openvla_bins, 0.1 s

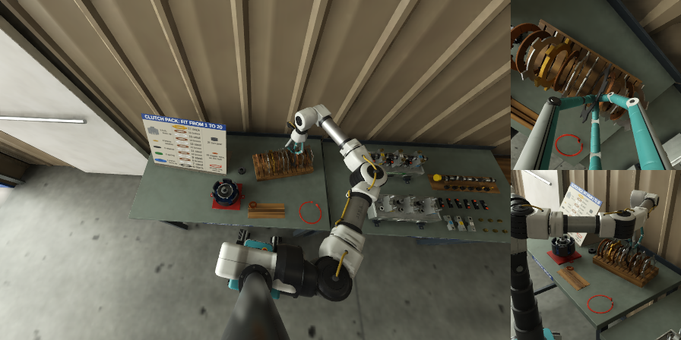R 228 -111 1095, 1 42 91, 99 -16 6, 0, tips 0 -5 198, 4 2 199, -4 2 199. Base. Camera 1118, 0 -42 -91

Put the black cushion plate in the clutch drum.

131 143 119 128 128 128 1 128 128 128 128 128 128 128 128 128 128 128 128
